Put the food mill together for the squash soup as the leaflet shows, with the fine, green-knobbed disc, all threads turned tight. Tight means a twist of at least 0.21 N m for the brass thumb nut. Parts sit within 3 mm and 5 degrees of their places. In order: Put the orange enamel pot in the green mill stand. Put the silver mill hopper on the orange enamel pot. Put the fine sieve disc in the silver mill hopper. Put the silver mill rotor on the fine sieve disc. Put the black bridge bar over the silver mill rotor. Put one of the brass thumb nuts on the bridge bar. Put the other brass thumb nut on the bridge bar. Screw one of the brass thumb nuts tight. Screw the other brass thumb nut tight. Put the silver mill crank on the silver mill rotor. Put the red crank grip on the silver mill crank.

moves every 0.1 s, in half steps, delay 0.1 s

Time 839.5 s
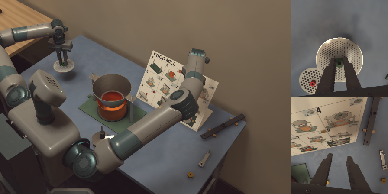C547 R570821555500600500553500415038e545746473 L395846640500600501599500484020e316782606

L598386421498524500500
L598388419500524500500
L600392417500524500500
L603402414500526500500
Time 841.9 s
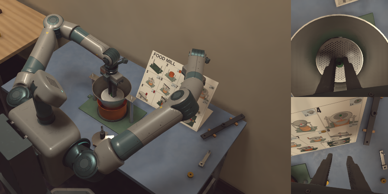C547 R570821554500600500553500415038e545745472 L470841575500600500571500430020e396760615

hold
hold
L498498500
hold
L498500500
hold
L498498500
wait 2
L499498498
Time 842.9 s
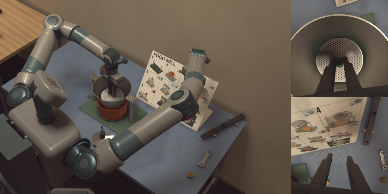C547 R570821554500600500553500415038e545746472 L469842576500600500571500430020e395760615

L497502497
L497506497500500502500
L497510497
L499512498
L499512496e506504499
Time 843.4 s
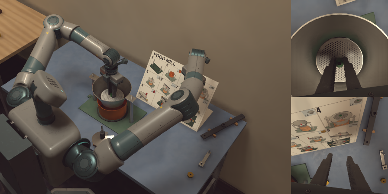C547 R570821554500600500553500415038e545745472 L469843575499600500571501430020e396761615

L499512498
L499510498
L499510498
L499512498
